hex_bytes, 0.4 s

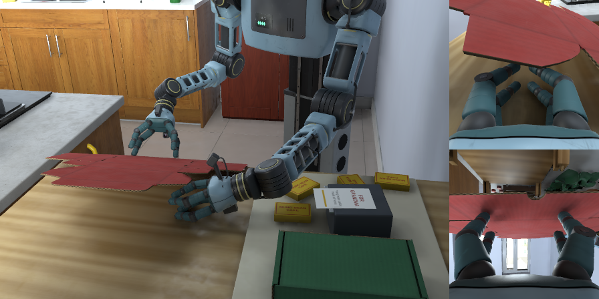R -222 603 1251, -13 47 -87, 99 1 -14, 106, tips 18 -61 131, 19 61 131, -19 61 131, -19 -61 131. L -122 583 921, -94 33 9, 13 9 99, 12, tips 19 14 131, 19 -14 131, -19 -14 131, -19 14 131. Base. Camera 616, -2 44 90, 100 3 0

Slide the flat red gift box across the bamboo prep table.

6E282D7CC8067508000F380480E7FC800800800800800800800800800800800800800800800E20800800800800800800800800800800800800800800800
